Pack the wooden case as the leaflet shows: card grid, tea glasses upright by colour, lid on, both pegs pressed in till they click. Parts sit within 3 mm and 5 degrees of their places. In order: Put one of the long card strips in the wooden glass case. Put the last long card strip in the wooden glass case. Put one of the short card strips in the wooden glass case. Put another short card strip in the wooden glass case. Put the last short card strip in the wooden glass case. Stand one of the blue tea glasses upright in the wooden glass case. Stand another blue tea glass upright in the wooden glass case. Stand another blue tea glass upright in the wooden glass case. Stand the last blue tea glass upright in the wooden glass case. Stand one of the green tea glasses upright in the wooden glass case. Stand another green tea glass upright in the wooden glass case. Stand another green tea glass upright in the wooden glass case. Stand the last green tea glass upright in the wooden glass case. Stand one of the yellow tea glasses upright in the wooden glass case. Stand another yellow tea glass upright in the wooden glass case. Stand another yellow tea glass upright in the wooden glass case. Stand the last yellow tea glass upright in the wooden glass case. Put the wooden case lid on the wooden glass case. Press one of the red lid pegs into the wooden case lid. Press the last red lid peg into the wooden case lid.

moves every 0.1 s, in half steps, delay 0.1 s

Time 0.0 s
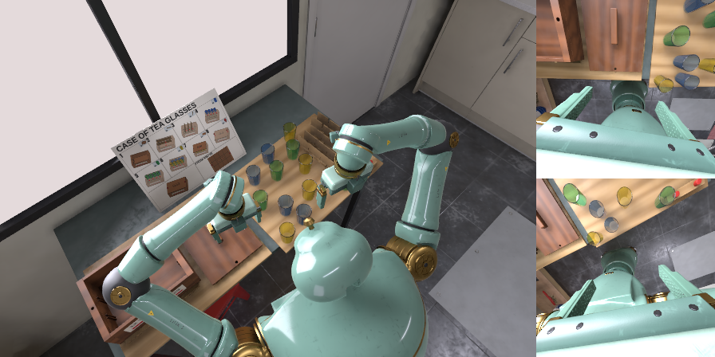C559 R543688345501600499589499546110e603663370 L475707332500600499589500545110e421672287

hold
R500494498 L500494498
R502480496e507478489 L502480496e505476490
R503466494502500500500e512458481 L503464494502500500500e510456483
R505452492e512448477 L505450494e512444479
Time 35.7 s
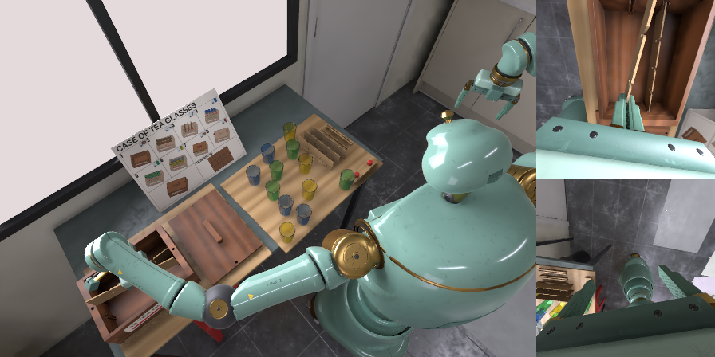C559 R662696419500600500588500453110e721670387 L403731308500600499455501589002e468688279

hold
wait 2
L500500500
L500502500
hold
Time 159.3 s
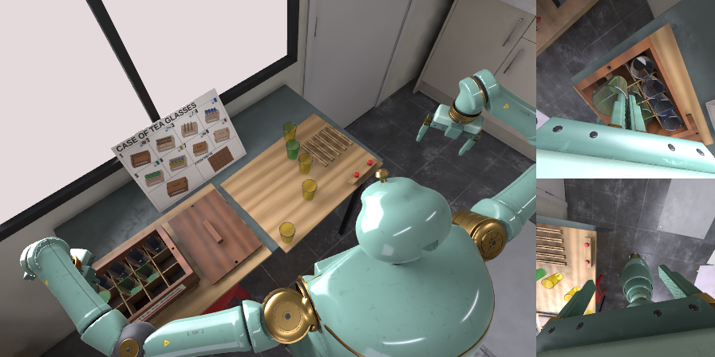C559 R623696387500600500588500453110e682671356 L371726301500600492511507599005e427684260

L496570502
L498578500
L500572498
L500562498
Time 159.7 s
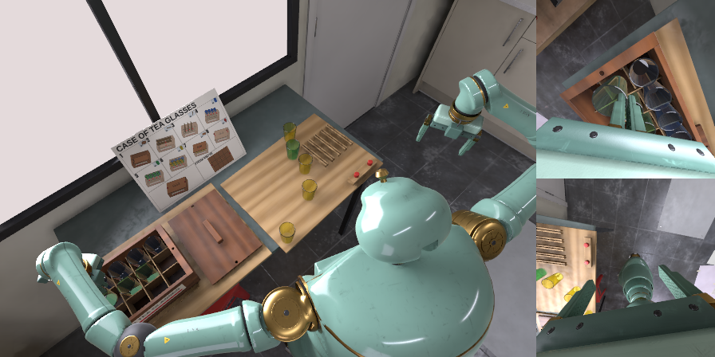C559 R623696387500600500588500453110e682671356 L371741302500600491511509599005e427686259

L500542500
L500524500
hold
hold
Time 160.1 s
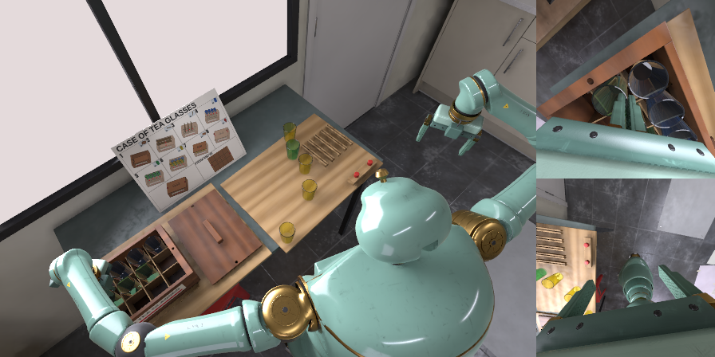C559 R623696387500600500588500453110e682671356 L371751302499600492511508599005e427688260

hold
L500500500
L500500500500500500513
hold
hold
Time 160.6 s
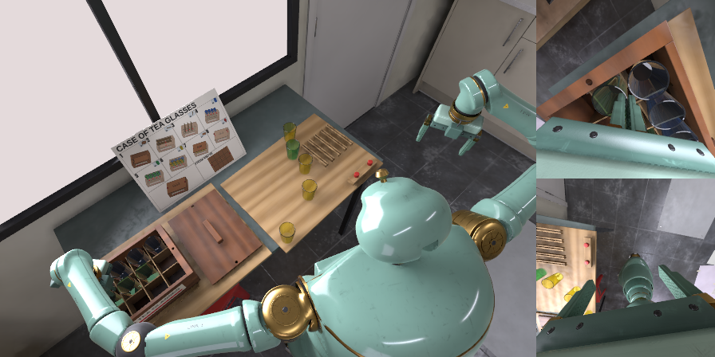C559 R623696387500600500588500453110e682671356 L371752302499600492511508599013e427688260

hold
L502496498
L502476498
L506454503
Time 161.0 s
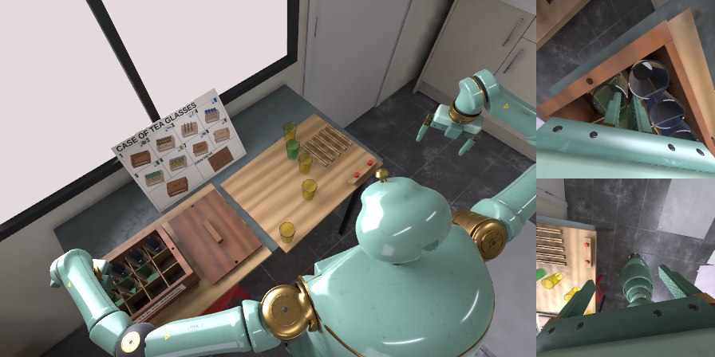C559 R623696387500600500588500453110e682671356 L371751302499600491511509599018e427688260

L528448525
L551454546500502500500
L566468559500506500500
L575484568502508498500
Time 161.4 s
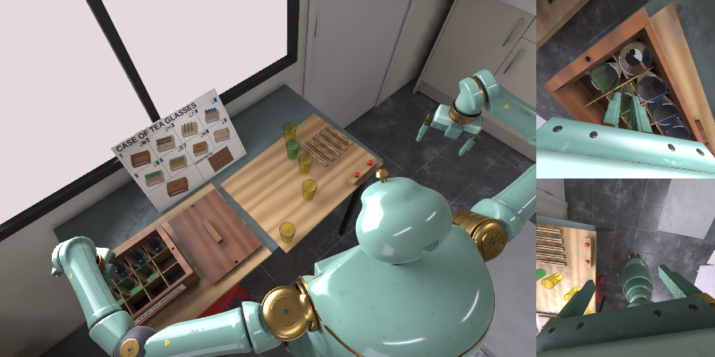C559 R623696387500600500588500453110e682671356 L377741307499600492512508599018e427686258

L579494571502510496500
L579498571502512496500e494492519
L579500571504514498500e495490524
L581498571504514498500e495492530
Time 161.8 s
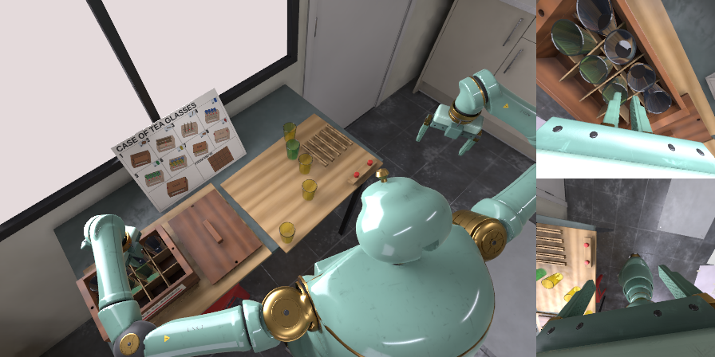C559 R623696387500600500588500453110e682671356 L395739324499600494520506598018e427685260

L581500571504514496500e496496536
L579500573504514496500e495492546
L579500571504514496500
L579498569504514496500
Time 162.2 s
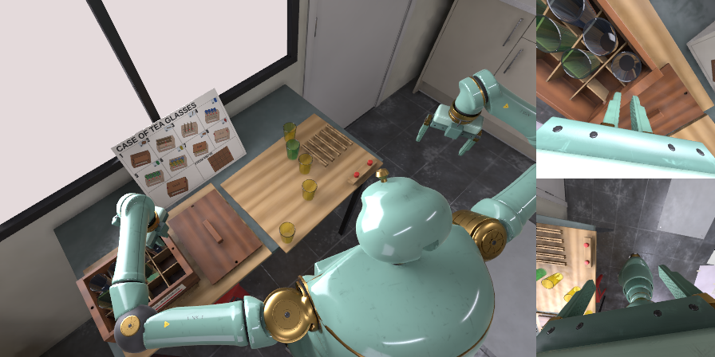C559 R623696387500600500588500453110e682671356 L412739340499600497530503595018e426684268

L577500569504514496500
L579500571504514498500
L579500569504514498500
L577498569504514498500
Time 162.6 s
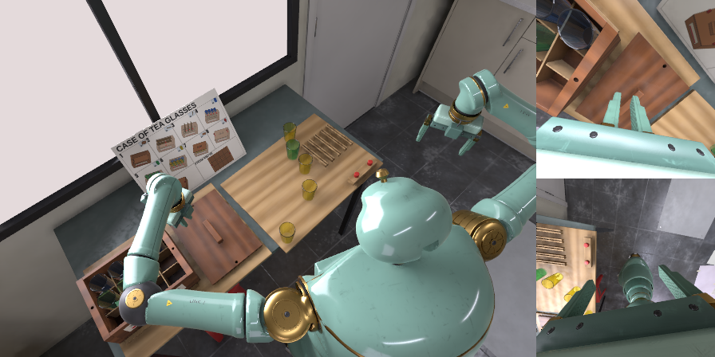C559 R623696387500600500588500453110e682671356 L427739353500600499539501592018e426682281

L577498569504514498500
L577498571504514496500
L577500571504514496500
L577500571506514499500
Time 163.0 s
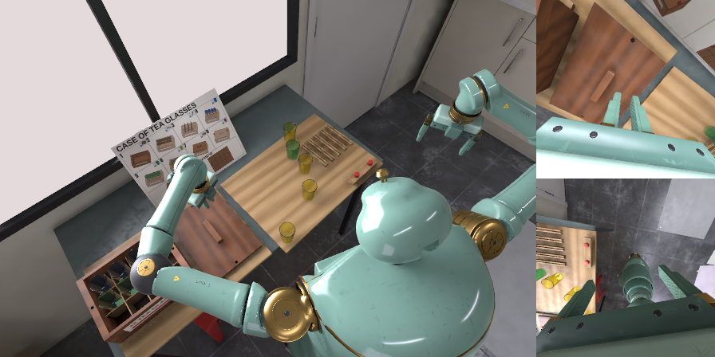C559 R623696387500600500588500453110e682671356 L446739371502600502550497587018e429681296

L577500569506512499500
L575504566504510498500
L572512564502508498500
L566518559502506498500
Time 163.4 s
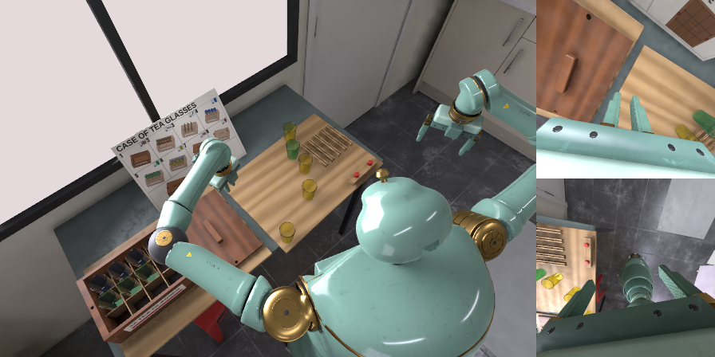C559 R623696387500600500588500453110e682671356 L463740386503600504557495582018e436681313

L546526541
L522530520
L507520507
hold
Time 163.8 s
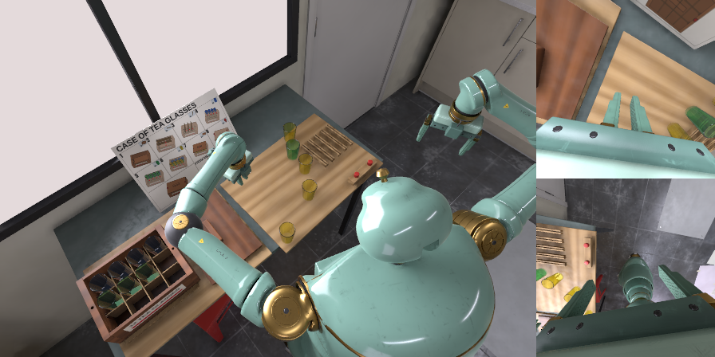C559 R623697387500600500588500453110e682671356 L472746394504600504559494581018e443684323

hold
L500498500
hold
B502494500
B506482500
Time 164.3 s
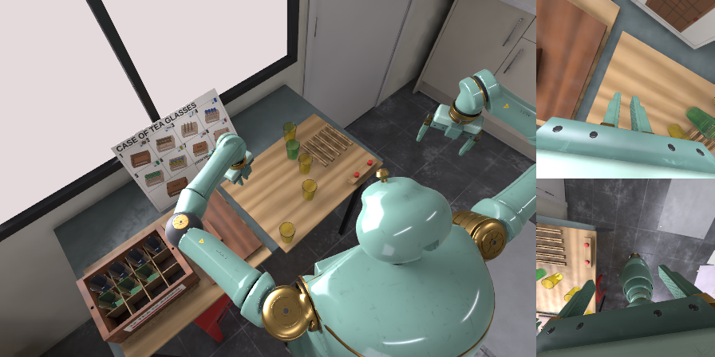C559 R623696387500600500588500453110e682671356 L472746394504600505559493581018e444685323

B511469500
L508498505500500502500 B514459499
B517451499
B519445500
